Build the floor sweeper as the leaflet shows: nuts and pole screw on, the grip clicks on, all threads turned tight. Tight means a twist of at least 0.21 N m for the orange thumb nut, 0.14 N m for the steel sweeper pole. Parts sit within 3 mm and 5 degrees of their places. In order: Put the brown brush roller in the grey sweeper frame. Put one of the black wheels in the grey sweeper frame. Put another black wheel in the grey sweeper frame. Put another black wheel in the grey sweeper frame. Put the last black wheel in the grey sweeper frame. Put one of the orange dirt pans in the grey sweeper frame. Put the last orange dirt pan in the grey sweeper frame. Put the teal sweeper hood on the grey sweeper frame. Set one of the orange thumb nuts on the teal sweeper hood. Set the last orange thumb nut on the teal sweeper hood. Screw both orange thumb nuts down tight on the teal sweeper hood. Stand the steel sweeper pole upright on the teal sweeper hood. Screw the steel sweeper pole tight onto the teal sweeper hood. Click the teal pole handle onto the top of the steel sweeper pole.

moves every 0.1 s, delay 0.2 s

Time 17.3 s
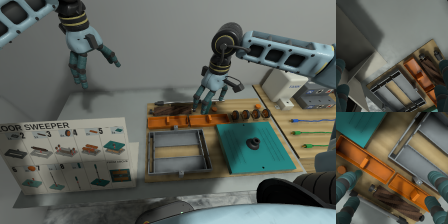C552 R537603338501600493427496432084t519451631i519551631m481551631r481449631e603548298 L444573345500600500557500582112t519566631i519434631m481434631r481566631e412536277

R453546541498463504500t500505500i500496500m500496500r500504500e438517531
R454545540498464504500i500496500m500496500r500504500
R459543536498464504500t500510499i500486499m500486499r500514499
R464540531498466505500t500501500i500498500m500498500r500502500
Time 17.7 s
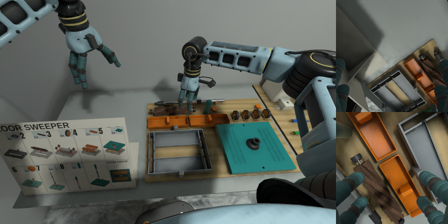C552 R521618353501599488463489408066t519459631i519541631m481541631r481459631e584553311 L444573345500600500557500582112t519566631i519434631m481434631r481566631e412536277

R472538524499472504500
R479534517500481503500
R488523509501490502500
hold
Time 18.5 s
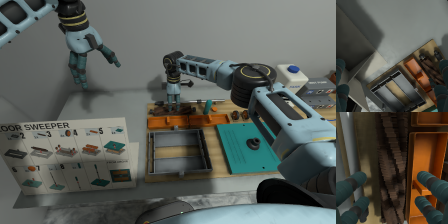C552 R507637365501599485506485401061t519461631i519539631m481539631r481461631e555564316 L444573344500600500557500582112t519566631i519434631m481434631r481566631e412536277

R501508497t500505500i500495500m500495500r500505500
R502516495
R502521495t500505500
R502520495t500505500i500495500m500495500r500505500
R501516496t500505500i500495500m500495500r500505500
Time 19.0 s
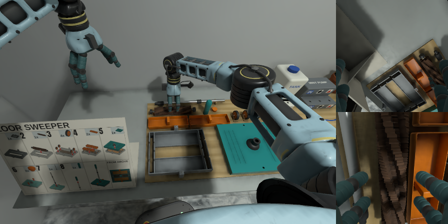C552 R508639365501599485506485401056t519464631i519536631m481536631r481464631e555565316 L444573345500600500557500582112t519566631i519434631m481434631r481566631e413536277

R501512496t500505500i500495500m500495500r500505500
R501507497t500505500i500495500m500495500r500505500
Rt500505500i500494500m500494500r500505500
Rt500501500i500498500m500498500r500506500
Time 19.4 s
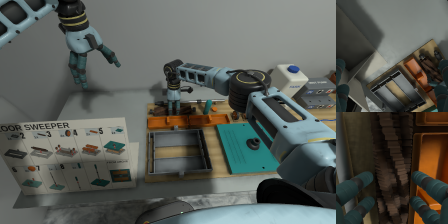C552 R508645364501599485506485401046t519469631i519532631m481532631r481468631e554568315 L444573345500600500557500582112t519566631i519434631m481434631r481566631e412536277

Rt500503499i500496499m500496499r500504499
Rt500509498i500487497m500487497r500513497
Rt500515496i500478493m500478493r500521493
R500497498t500516495i500475492m500475492r500524492
R501492498500499500500
R501483498
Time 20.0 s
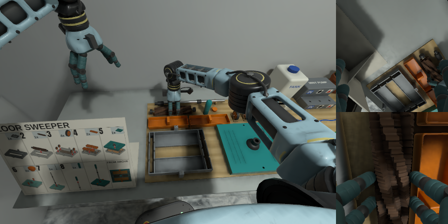C552 R508646364501599485506485401039t519473631i519528631m481528631r481473631e555569315 L444573345500600500557500582112t519566631i519434631m481434631r481566631e413536277

R501471496501500500500t500515496
R501462489502500500500
R502456477503500500500
R503458460504500500500
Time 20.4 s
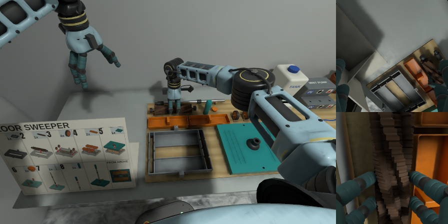C552 R508642364501599486506486401038t519473630i519528631m481528631r481473631e557566316 L444573344500600500557500582112t519566631i519434631m481434631r481566631e412536277

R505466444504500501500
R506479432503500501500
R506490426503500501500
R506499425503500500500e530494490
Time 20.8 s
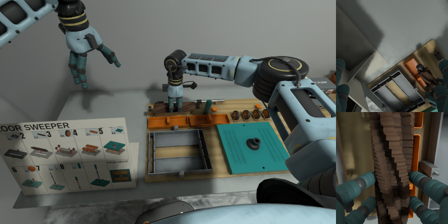C552 R509628353501600491506491401038t519473630i519528631m481528631r481473631e571558315 L444573344500600500557500582112t519566631i519434631m481434631r481566631e412536277

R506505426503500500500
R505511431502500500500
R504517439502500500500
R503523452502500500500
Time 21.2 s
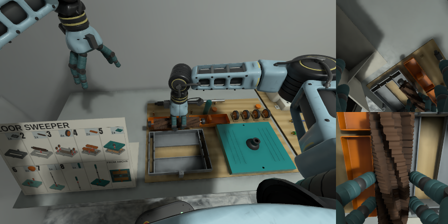C552 R511627328500600497506497400038t519473630i519528631m481528631r481473631e583556312 L444573345500600500557500582112t519566631i519434631m481434631r481566631e412536277

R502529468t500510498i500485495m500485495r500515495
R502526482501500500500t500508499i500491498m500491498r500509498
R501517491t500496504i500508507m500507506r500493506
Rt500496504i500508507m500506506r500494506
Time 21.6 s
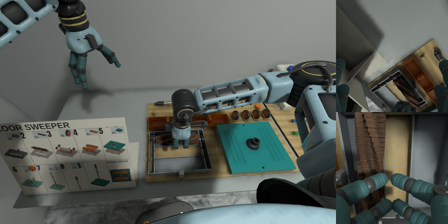C552 R512634311500600500506500400000t519489627i519505624m481507625r481494625e586559311 L444573345500600500557500582112t519566631i519434631m481434631r481566631e412536277

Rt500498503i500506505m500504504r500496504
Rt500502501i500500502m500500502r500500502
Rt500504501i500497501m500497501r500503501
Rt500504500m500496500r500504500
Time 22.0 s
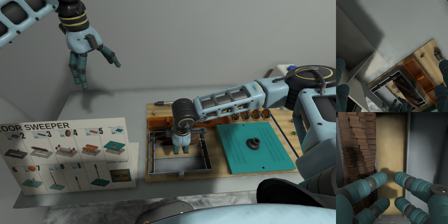C552 R513638309500600500506500400007t519487631i519510630m481511630r481489630e586561310 L444573345500600500557500582112t519566631i519434631m481434631r481566631e412536277

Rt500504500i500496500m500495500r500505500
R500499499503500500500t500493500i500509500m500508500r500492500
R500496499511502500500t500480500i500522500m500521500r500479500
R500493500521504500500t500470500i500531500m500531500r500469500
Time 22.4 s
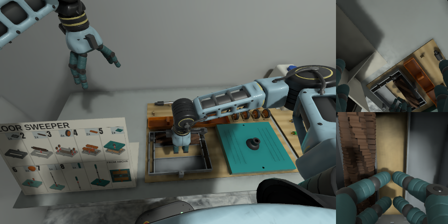C552 R513638309500600500506500400000t519491631i519507631m481508631r481492631e586561310 L444573345500600500557500582112t519566631i519434631m481434631r481566631e412536277

R500492502527505500500
R499494506529505501500
R497497513525504501500
R497499517518503501500
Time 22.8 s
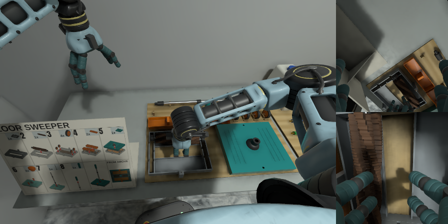C552 R513637310501598519503519402050t519466631i519532632m481532632r481468632e585561311 L444573345500600500557500582112t519566631i519434631m481434631r481566631e412536277

R498500513510501501500
R500500507505501500500
R500499501502500500500
hold
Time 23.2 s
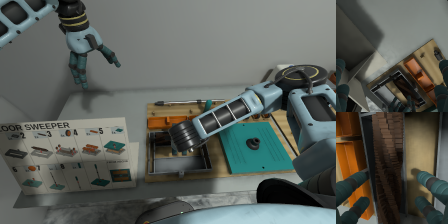C552 R512636316501591542499542409061t519461631i519538631m481539631r481462631e582562312 L444573345500600500557500582112t519566631i519434631m481434631r481566631e413536277

hold
hold
R500500499
hold
R500500498
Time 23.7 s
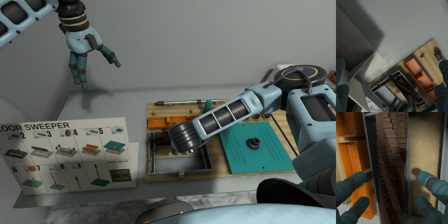C552 R512636316501590544499544410061t519461631i519538631m481539631r481461631e581562312 L444573345500600500557500582112t519566631i519434631m481434631r481566631e412536277

hold
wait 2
R501508503t500505500i500495500m500495500r500505500
R502516508e499502500
R502520510t500505500i500495500m500495500r500505500
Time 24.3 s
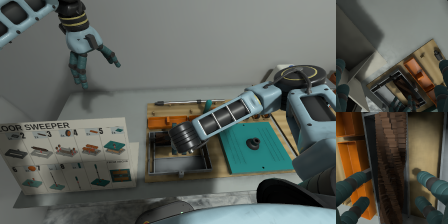C552 R512636316501590544499544410061t519461631i519538631m481539631r481461631e581563312 L444573345500600500557500582112t519566631i519434631m481434631r481566631e412536277

R501519509t500505500i500495500m500495500r500505500
R500515507t500505500i500495500m500495500r500505500
R500511505t500505500i500495500m500495500r500505500
R500506503t500505500i500495500m500495500r500505500
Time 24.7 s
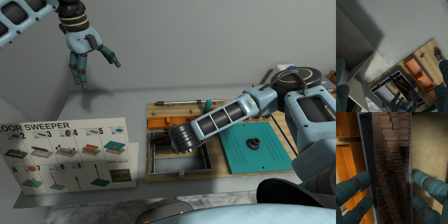C552 R512643319501590543499543410049t519467631i519533631m481533631r481467631e581564312 L444573345500600500557500582112t519566631i519434631m481434631r481566631e412536277

Rt500505500i500495500m500495500r500505500
Rt500501500i500499500m500495500r500502500
Rt500505499i500492498m500492498r500508498
Rt500511497i500483495m500483495r500517495
Rt500516495i500475492m500476492r500525492
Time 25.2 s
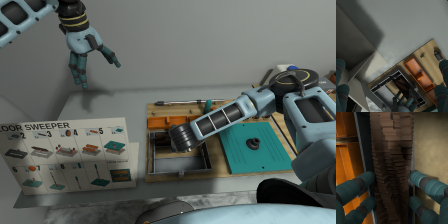C552 R512645321501590544499544410042t519471631i519530631m481529631r481471631e580565312 L444573345500600500557500582112t519566631i519434631m481434631r481566631e412536277

R500498499
R500493499i500477493r500523493
R500487499498500500500
R500480498493499500500
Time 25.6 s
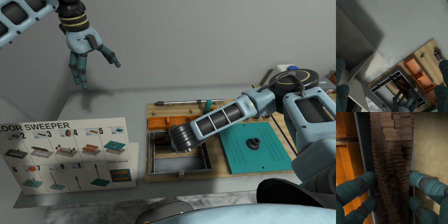C552 R512645321501590543499543410039t519473630i519528631m481528631r481473631e580565312 L444573345500600500557500582112t519566631i519434631m481434631r481566631e412536277

R500478494487498499500
R500479488480496499500
R501483483475496499500
R500487480473495500500
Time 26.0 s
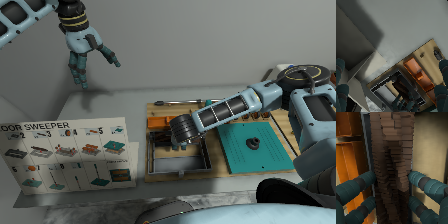C552 R512639320501594534500534406039t519473630i519528631m481528631r481473631e583562312 L444573345500600500557500582112t519566631i519434631m481434631r481566631e412536277

R500495479476496500500
R500505481483497500500
R500510485
R500508491496499500500
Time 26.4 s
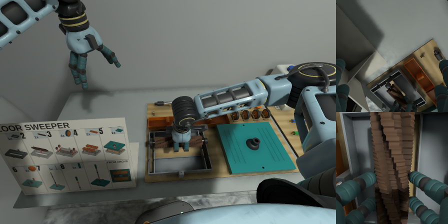C552 R513636313500600509505509400039t519473630i519528631m481528631r481473631e586559310 L444573345500600500557500582112t519566631i519434631m481434631r481566631e412536277

hold
hold
hold
hold
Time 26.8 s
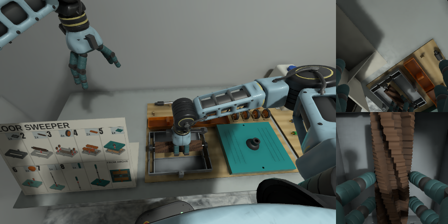C552 R513638310500600500506500400039t519473630i519528631m481528631r481473631e586561310 L444573345500600500557500582112t519566631i519434631m481434631r481566631e412536277

R500504499500500499500
R500508498500499498500e493501503
R499514498e493504503
R499516499e494506502
R500516499e495507501
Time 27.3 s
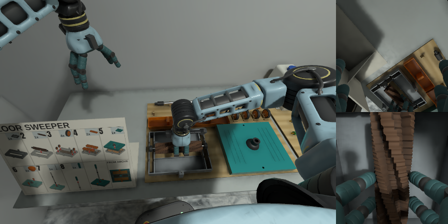C552 R513640309502600500507500400039t519473630i519528631m481528631r481473631e585561311 L444573345500600500557500582112t519566631i519434631m481434631r481566631e412536277

R500514499e496505501
R500510499
R500506499
R500503499
